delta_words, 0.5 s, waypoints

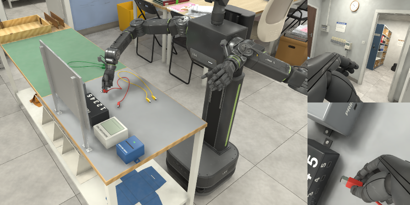R -262 845 1264, 13 44 -89, -46 82 34, 10, tips 15 39 103, 18 61 106, 4 63 106, -8 32 49, -18 31 46. L 196 514 831, -86 46 -23, -8 32 95, 81, tips 13 10 103, 18 -89 104, 3 -89 105, -11 -90 102, -24 -88 86. Base. Camera 912, 0 60 80, 100 -1 0

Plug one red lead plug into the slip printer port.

R left 14 down 22 near 10 tipnear 2 cw 2 tipright 4 close 10t500507497i500493498m500499500r500500500l500500500 L near 1 tipaway 0 B500500500
